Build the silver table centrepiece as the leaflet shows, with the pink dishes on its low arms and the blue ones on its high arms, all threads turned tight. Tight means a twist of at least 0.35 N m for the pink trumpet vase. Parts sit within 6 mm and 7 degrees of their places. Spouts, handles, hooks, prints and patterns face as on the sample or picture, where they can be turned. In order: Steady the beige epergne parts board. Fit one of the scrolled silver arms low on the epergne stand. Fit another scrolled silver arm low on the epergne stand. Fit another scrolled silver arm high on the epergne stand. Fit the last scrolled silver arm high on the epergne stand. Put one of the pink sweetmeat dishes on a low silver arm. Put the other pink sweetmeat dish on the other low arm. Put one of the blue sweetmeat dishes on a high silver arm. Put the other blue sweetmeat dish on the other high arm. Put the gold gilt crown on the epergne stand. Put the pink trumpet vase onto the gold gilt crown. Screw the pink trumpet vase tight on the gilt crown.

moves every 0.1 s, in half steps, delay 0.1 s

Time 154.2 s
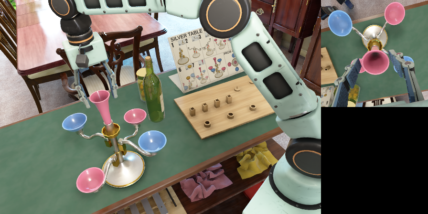C541 R442614399500600500415500447072e525549373

R500500500500468500500
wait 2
R500500500
hold
R500500500500500500495
hold
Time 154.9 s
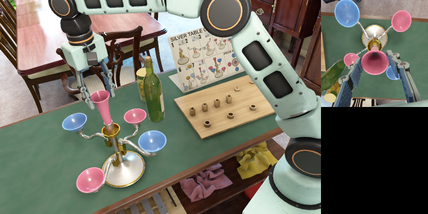C541 R442614399500600500428500431060e526549374

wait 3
R500500500500522500500
R499502499500548500500
R499502499500576500500
R500502500499598501500e492498480
R500502500499608501500
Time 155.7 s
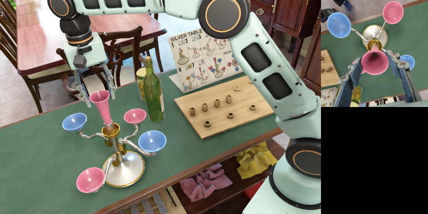C541 R441614399500600500405501468060e525549373

R500502500499612501500
R501502501499614501500
R503502503500612503500
R504502502501612501500
R504502502500612500500
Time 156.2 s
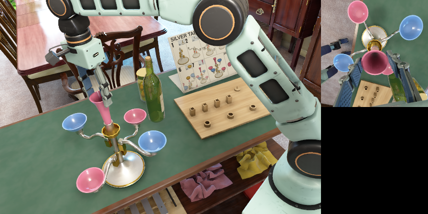C541 R440614399500600500425500566060e523549368

R506502503500614500500
R507502502500614500500
R508502500500612500500
R507502499500612500500
R509502497500612500500
